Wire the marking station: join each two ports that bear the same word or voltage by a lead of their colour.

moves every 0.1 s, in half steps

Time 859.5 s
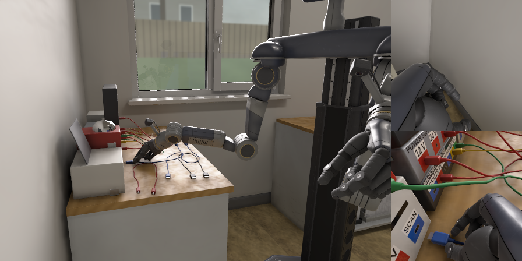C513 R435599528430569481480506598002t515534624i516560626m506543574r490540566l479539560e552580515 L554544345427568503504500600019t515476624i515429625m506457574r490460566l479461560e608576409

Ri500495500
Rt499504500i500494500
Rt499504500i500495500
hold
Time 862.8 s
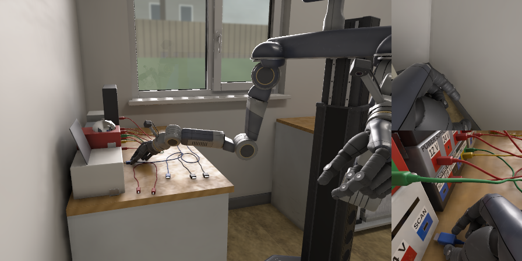C513 R432599526430568481474500596007t516531625i515562626m506543574r490540566l479539560e552580516 L554544345427568502504500600019t515476624i515429625m506457574r490460566l479461560e608576409

Rt499501500i500498500
Rt500511496i501489496m500500499r500500499l500500499
Rt501521492i503480492m500500497r500500497l500500497
Rt501517494i503485494l501500497
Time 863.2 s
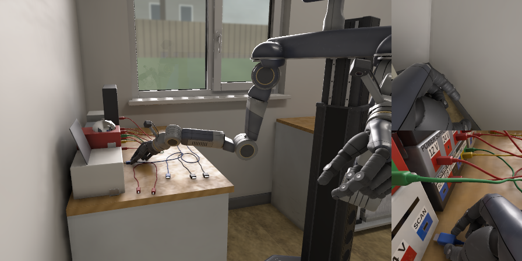C513 R432599526430568481474500596005t516532624i516560625m506543573r490540565l479539559e552580516 L554544345427568502504500600019t515476624i515429625m506457574r490460566l479461560e608576409

Rt500514496i502488496m500500497r500500497
R502496502m500500497r500500497l501501497
Rm500500497
R502496500t501514496m500500497r500500497
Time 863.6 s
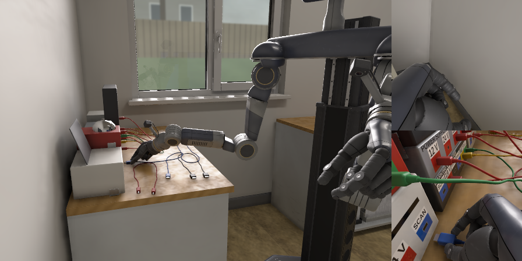C513 R432599527430569481474500596005t515533624i516560625m507544569r490540561l479540555e552580516 L554544345427568502504500600019t515476624i515429625m506457574r490460566l479461560e608576409

R502494500m500500497r500500497l500500498
R502490500
R500482500m500500497r500501498l500500498
R500476498502502500500
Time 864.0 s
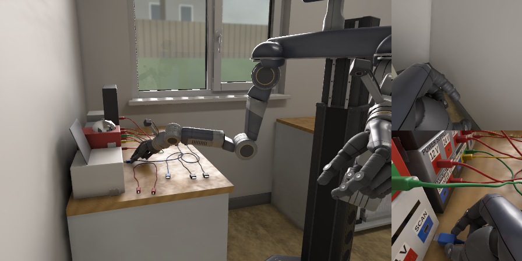C513 R432597527430568481474500596004t515533624i516560625m507544566r491540558l479540553e552580516 L554544345427568502504500600019t515476624i515429625m506457574r490460566l479461560e608576409

R500474498504504501500
R500476500504506499500m500501498r499501499l500501499
R500480500
R500486500502502500500t501515495i502486495r499501499
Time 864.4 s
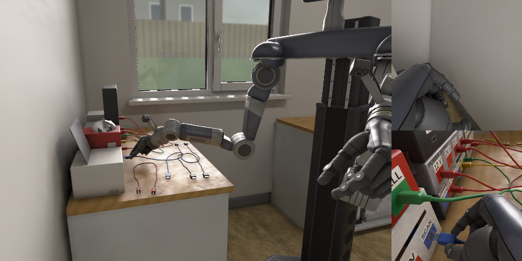C513 R431593526430569485477498597005t515533624i516560625m507545563r490541557l479541552e549580516 L554544345427568502504500600019t515476624i515429625m506457574r490460566l479461560e608576409

R502494500
Rr500501499l500501499
hold
hold
R500500498500502500500
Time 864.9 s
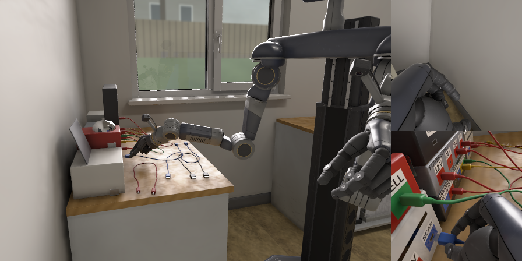C513 R431592526429569486477497597005t515533624i515560625m507545563r490542556l478542551e549580516 L554544345427568502504500600019t515476624i515429625m506457574r490460566l479461560e608576409

R499502496500504500500
R495500495e489496509
R492498497498502500500
R492498499496504499500
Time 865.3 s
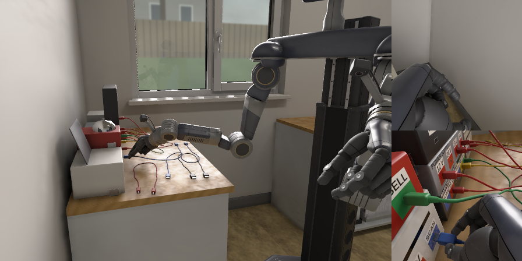C513 R430592526429569487480498598005t515533624i515560625m507545563r490542556l478542551e547579517 L554544345427568502504500600019t515476624i515429625m506457574r490460566l479461560e608576409

R493498495492506499500
R493498495486506498500t502516495i503484494r500501500
R491496495480506495500t502519494i503481493
R491498495476504495500t503522492i504478491
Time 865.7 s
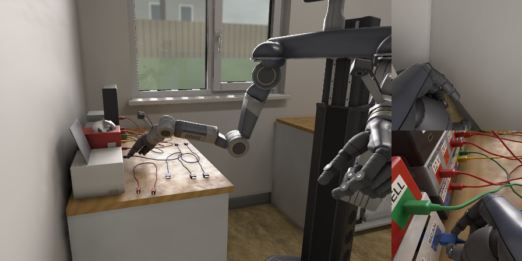C513 R429592525430570483486510598004t513534624i515561625m507545563r490543556l478542551e543578517 L555544346427568503504500600019t515476624i515429625m506457574r490460566l479461560e608576409

R491498495478502495500t504524491i505475490
R491498495496500499500t505527489i505473488
R493500491514500504500t506529487i506470486
R496500487523500507500t507529487
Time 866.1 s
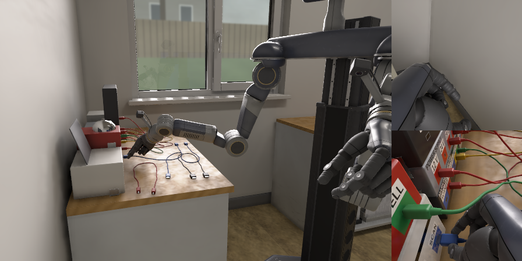C513 R428592526430570485487509599003t511535623i515561625m507545563r490543556l478542551e542577517 L554544346427568502504500600019t515476624i515429625m506457574r490460566l479461560e608576409

R496500487523498509500
R495500489505498505500
R493498493488498498500
hold
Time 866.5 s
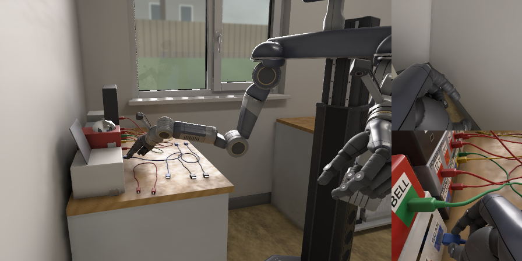C513 R428592525429569486487507599003t511535623i515561626m507545563r490543556l478542551e542577516 L554544345427568502504500600019t515476624i515429625m506457574r490460566l479461560e608576409

R497498495496498499500
hold
hold
hold
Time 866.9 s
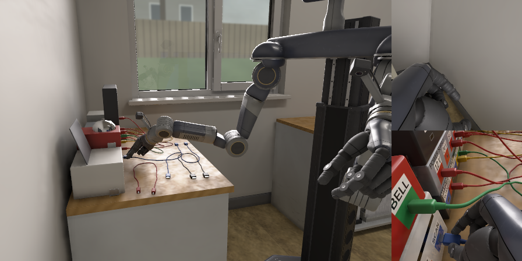C513 R428592525430570486487507599003t511535623i515561626m507545563r490543556l478542551e542577517 L554544346427568502504500600019t515476624i515429625m506457574r490460566l479461560e608576409

R499498496
hold
hold
hold
hold
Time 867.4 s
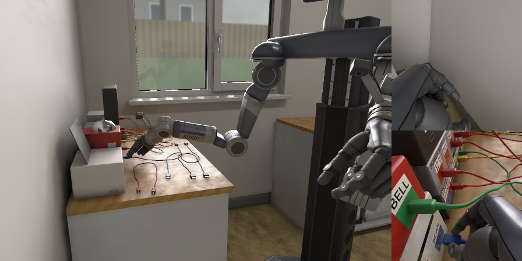C513 R428592525430570486487507599003t511535623i515561626m507545563r490543556l478542551e542577517 L554544346427568502504500600019t515476624i515429625m506457574r490460566l479461560e608576409

hold
hold
hold
hold
hold
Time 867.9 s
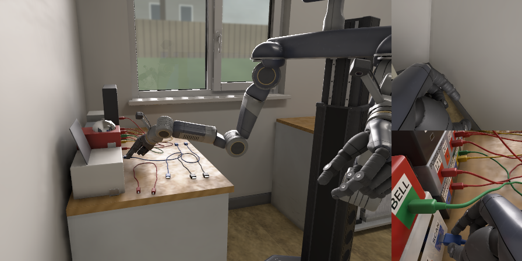C513 R428592525430569486487507599003t512535623i515561626m507545563r490543556l478542551e542577517 L554544346427568502504500600019t515476624i515429625m506457574r490460566l479461560e608576409

hold
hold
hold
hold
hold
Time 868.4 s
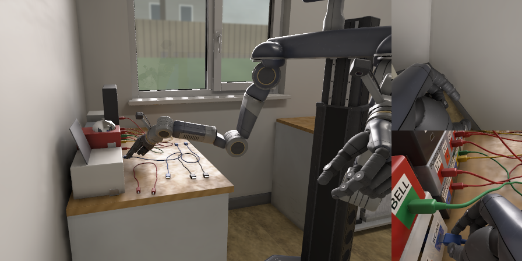C513 R428592525430570486487507599003t512535623i515561626m507545563r490543556l478542551e542577517 L554544346427568502504500600019t515476624i515429625m506457574r490460566l479461560e608576409

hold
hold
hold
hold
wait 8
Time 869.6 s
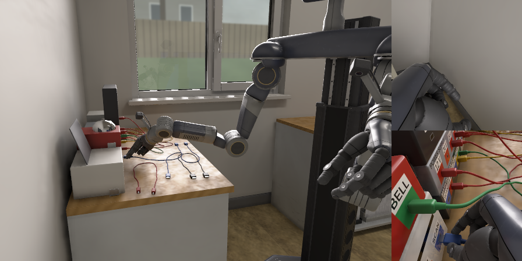C513 R428592525430570486487507599003t513535623i515561626m507545563r490543556l478542551e542577517 L554544346427568502504500600019t515476624i515429625m506457574r490460566l479461560e608576409

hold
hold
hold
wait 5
R502498498506494503500
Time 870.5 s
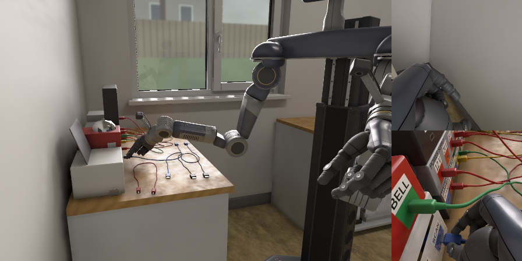C513 R428592525429569486487507599003t513535623i515561626m507545563r490543556l478542551e542577517 L554544346427568502504500600019t515476624i515429625m506457574r490460566l479461560e608576409

R504500499512488504500
R506500499512488504500
R506498501508492503500
R504498503506496501500t505526489i506472487
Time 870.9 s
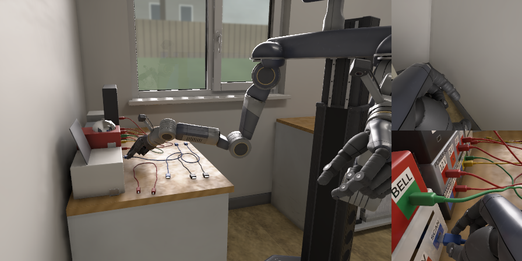C513 R428592525429569486480499598003t513535624i515561626m507545563r490543556l478542551e545578517 L554544345427568502504500600019t515476624i515429625m506457574r490460566l479461560e608576409

Rt504518494i504479492m500501499r500500499
Rt503513496i503484495
hold
hold
hold
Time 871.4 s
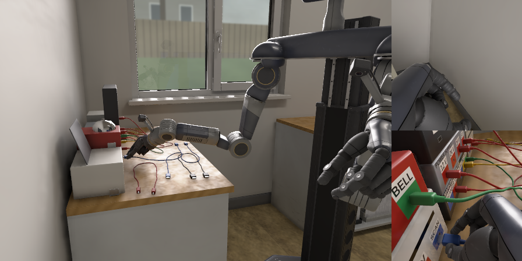C513 R428592525429569486480498598005t514533624i516561626m507546562r490543555l478542550e546578517 L554544345427568502504500600019t515476624i515429625m506457574r490460566l479461560e608576409

R502498500499504494500
R502496500497510490500
R500494502498512488500
R500496502500512488500
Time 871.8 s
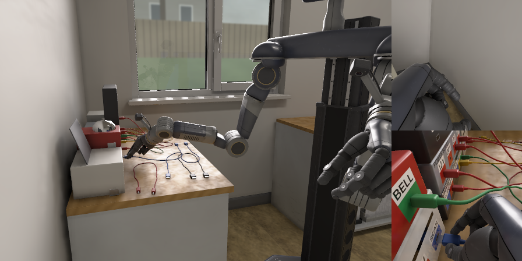C513 R428592525433574489485501599005t514533624i516561626m507546562r490543555l478542550e541577517 L554544345427568502504500600019t515476624i515429625m506457574r490460566l479461560e608576409

R502496500499510490500
R502496500499508492500
hold
hold
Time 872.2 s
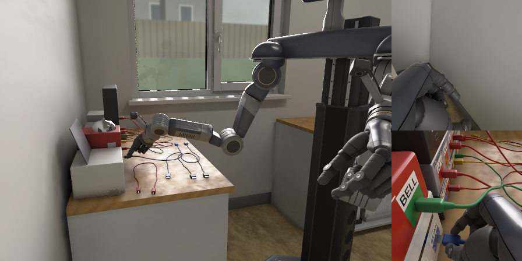C513 R428592525437577493491502600005t514533624i516561626m507546562r490543555l478542550e537575516 L554544345427568502504500600019t515476624i515429625m506457574r490460566l479461560e608576409

hold
hold
hold
hold
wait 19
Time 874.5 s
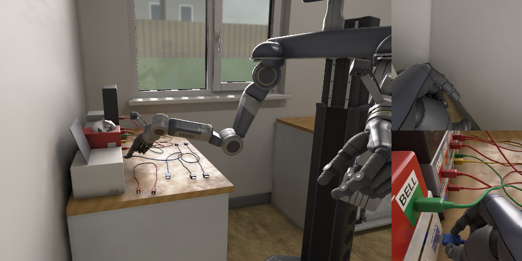C513 R428592525437577493491502600005t514533624i516561626m507546562r490543555l478542550e537575516 L554544345427568502504500600019t515476624i515429625m506457574r490460566l479461560e608576409

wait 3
R500498500
R496498499
R496498499
R496498499
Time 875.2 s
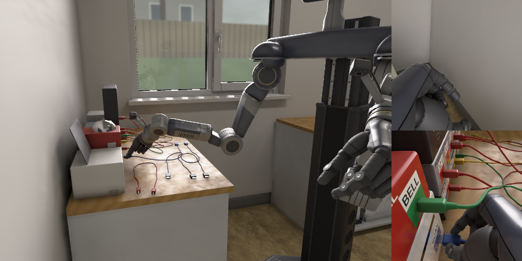C513 R428592525437577493491502600005t514533624i516561626m507546562r490543555l478542550e537575516 L554544346427568502504500600019t515476624i515429625m506457574r490460566l479461560e608576409

R494498497
Rt503518494i503481493
Rt504521493i503478492
Rt504524491i503475489
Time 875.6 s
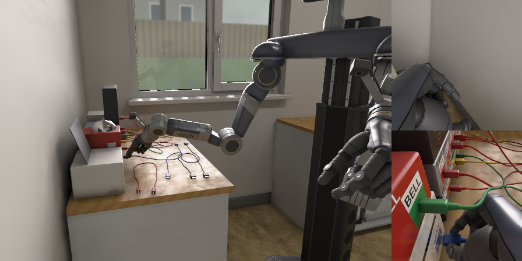C513 R427592525437577493491502600004t513534624i517561626m507546562r490543555l478542550e536575516 L554544346427568503504500600019t515476624i515429625m506457574r490460566l479461560e608576409

Rt505526490i503473488
Rt506529488i504470486
Rt506530487i503469484
hold
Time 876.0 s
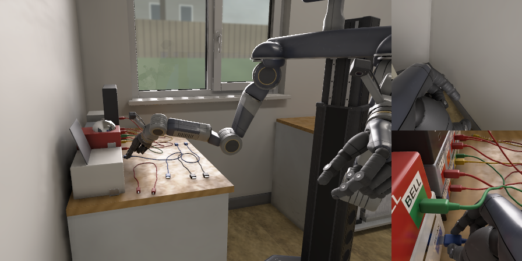C513 R427592525437577493491502600004t511534624i516560626m507546562r490543555l478542550e536575516 L554544346427568502504500600019t515476624i515429625m506457574r490460566l479461560e608576409

Ri506469485
hold
hold
hold
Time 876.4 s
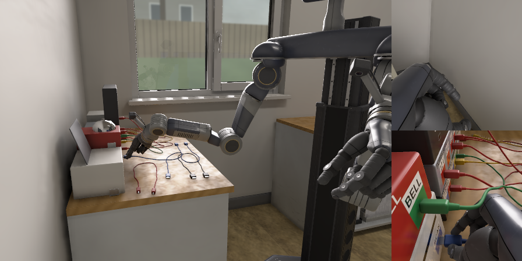C513 R427592525437577493491502600004t510534624i516560625m507546562r490543555l478542550e536575516 L554544346427568502504500600019t515476624i515429625m506457574r490460566l479461560e608576409

hold
hold
R500500498498502500500
R498500498494506499500
R498498498492508499500
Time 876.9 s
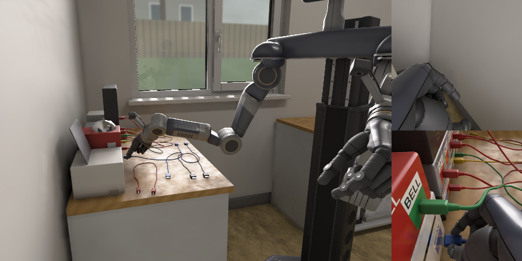C513 R427592525437578493494504600004t511534624i516560625m507546562r490543555l478542550e535574516 L554544345427568502504500600019t515476624i515429625m506457574r490460566l479461560e608576409

R498498498492508499500
R498500498494508499500
R498500498494508499500
hold
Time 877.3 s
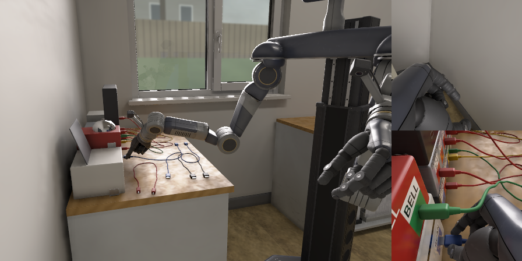C513 R427592525437578493500509600004t510534624i516560625m507546562r490543555l478542550e533573515 L554544345427568502504500600019t515476624i515429625m506457574r490460566l479461560e608576409

hold
hold
hold
hold
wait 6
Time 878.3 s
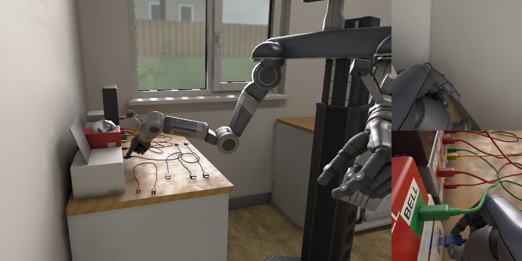C513 R427592525438578493501509600004t510534624i516560625m507546562r490543555l478542550e533573515 L554544345427568502504500600019t515476624i515429625m506457574r490460566l479461560e608576409

hold
hold
hold
hold
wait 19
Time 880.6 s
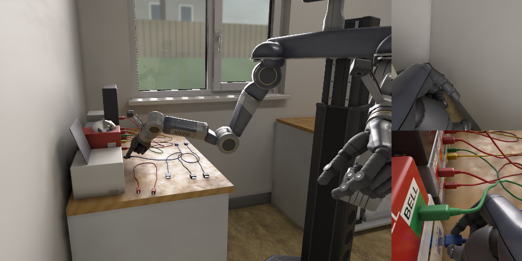C513 R427592525438578493501509600004t511533624i516560625m507546562r490543555l478542550e533573515 L554544345427568502504500600019t515476624i515429625m506457574r490460566l479461560e608576409

hold
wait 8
Rt506532486i506469485
hold
hold
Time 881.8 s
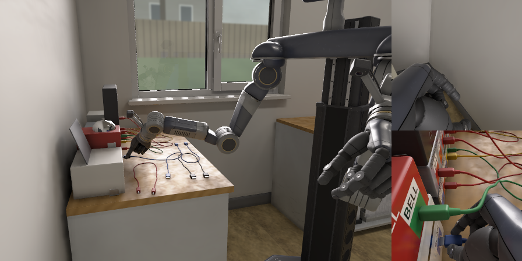C513 R427592525438578493501509600004t511534624i516560625m507546562r490543555l478542550e533573515 L554544346427568502504500600019t515476624i515429625m506457574r490460566l479461560e608576409

hold
hold
hold
hold
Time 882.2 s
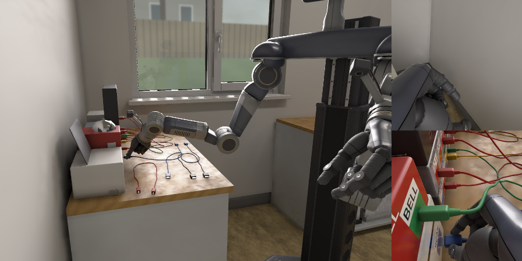C513 R427592525438578493501509600004t509534624i516560625m507546562r490543555l478542550e533573515 L554544346427568502504500600019t515476624i515429625m506457574r490460566l479461560e608576409

hold
hold
hold
hold
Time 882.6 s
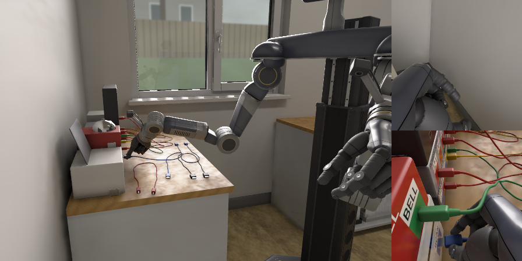C513 R427592525438578493501509600004t509534624i516560625m507546562r490543555l478542550e533573515 L554544346427568502504500600019t515476624i515429625m506457574r490460566l479461560e608576409

hold
hold
Rt510531487
hold
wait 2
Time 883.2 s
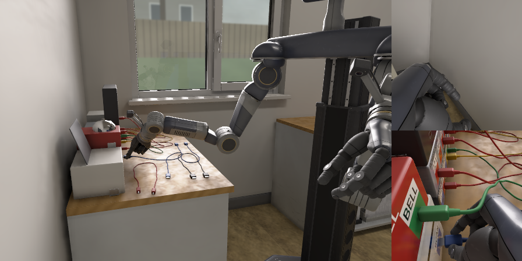C513 R427592525438578493501509600004t509534624i516560625m507546562r490543555l478542550e533573515 L554544346427568502504500600019t515476624i515429625m506457574r490460566l479461560e608576409

hold
hold
hold
hold
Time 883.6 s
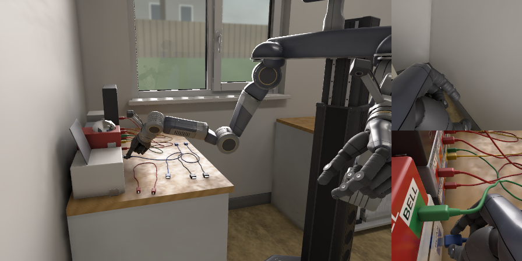C513 R427592525438578493501509600004t510534624i516560625m507546562r490543555l478542550e533573515 L554544346427568502504500600019t515476624i515429625m506457574r490460566l479461560e608576409

hold
hold
hold
hold
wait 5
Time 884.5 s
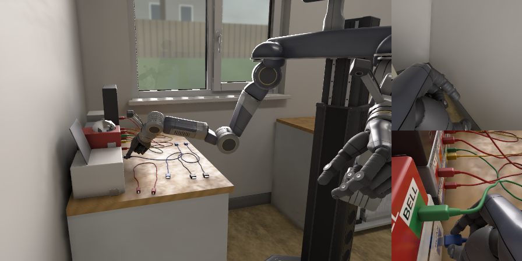C513 R427592525438578493501509600004t511534624i516560625m507546562r490543555l478542550e533573515 L554544346427568502504500600019t515476624i515429625m506457574r490460566l479461560e608576409

hold
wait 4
Rt509532486
hold
hold
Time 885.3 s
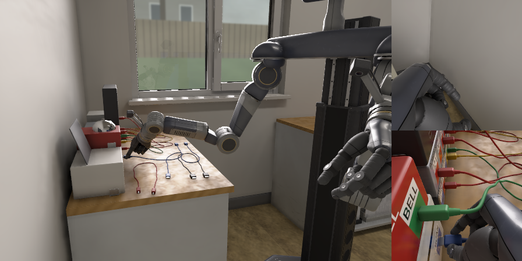C513 R427592525438578493501509600004t512534624i516560626m507546562r490543555l478542550e533573515 L554544346427568502504500600019t515476624i515429625m506457574r490460566l479461560e608576409

hold
hold
hold
hold
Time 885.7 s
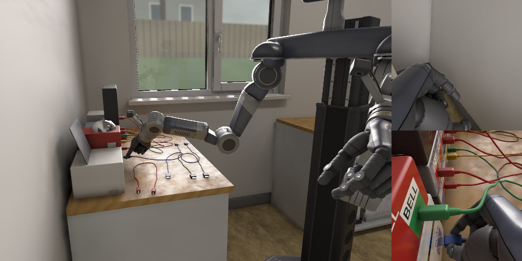C513 R427592525438578493501509600004t512533624i516560626m507546562r490543555l478542550e533573515 L554544346427568502504500600019t515476624i515429625m506457574r490460566l479461560e608576409

hold
hold
hold
hold
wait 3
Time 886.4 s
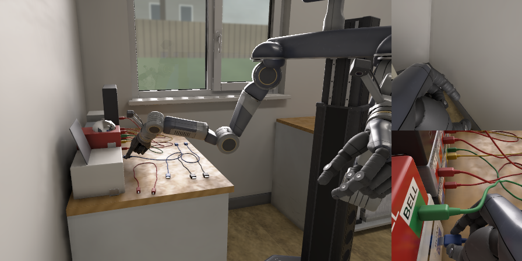C513 R427592525438578493501509600004t512533624i516560626m507546562r490543555l478542550e533573515 L554544345427568502504500600019t515476624i515429625m506457574r490460566l479461560e608576409

hold
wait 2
Rt506532486
hold
hold
